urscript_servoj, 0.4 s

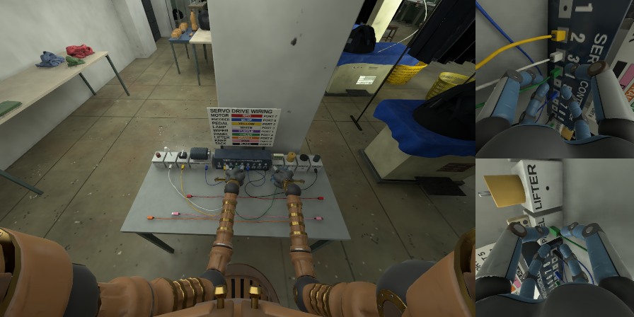R joints 6 -2 0 93 10 -35 -142, 753 -280 65, 83 2 -56, -37 76 -53, 39, tips 0 -30 179, 30 1 179, 0 29 179, -28 0 179. L joints 90 -19 -94 84 -21 -30 -127, 762 8 63, 83 -7 -56, 42 74 53, 42, tips 0 41 181, 29 -18 176, 10 -21 173, -31 0 179. Torso joints 533. Base. Head 0 50. Camera 114 -3 973, 64 0 -77, 0 -100 0
servoj([0.0961, -0.0393, 0.0019, 1.6198, 0.1792, -0.6055, -2.4757]) # right
rq_move(204) # right
set_thumb([0.000, -0.030, 0.179]) # right
set_index([0.030, 0.001, 0.179]) # right
set_middle([0.000, 0.029, 0.179]) # right
set_ring([-0.028, 0.000, 0.179]) # right
servoj([1.5632, -0.3379, -1.6454, 1.4707, -0.3719, -0.5160, -2.2190]) # left
rq_move(200) # left
set_thumb([0.000, 0.041, 0.181]) # left
set_index([0.029, -0.018, 0.176]) # left
set_middle([0.010, -0.021, 0.173]) # left
set_ring([-0.031, 0.000, 0.179]) # left
set_torso([0.533])
set_base([0.000, 0.000, 0.0000])
set_head([-0.0007, 0.8719])

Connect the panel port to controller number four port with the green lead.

servoj([0.1196, -0.1114, -0.0645, 1.7745, -0.1799, -0.7423, -2.0193]) # right
set_thumb([0.000, -0.030, 0.180]) # right
set_index([0.030, 0.000, 0.179]) # right
set_middle([0.001, 0.030, 0.179]) # right
set_ring([-0.030, 0.000, 0.179]) # right
servoj([1.3671, -0.4434, -1.4190, 1.6162, -0.6960, -0.6322, -1.9100]) # left
rq_move(204) # left
set_thumb([0.000, 0.030, 0.179]) # left
set_index([0.029, 0.002, 0.179]) # left
set_middle([0.000, -0.029, 0.178]) # left
set_ring([-0.029, 0.000, 0.179]) # left
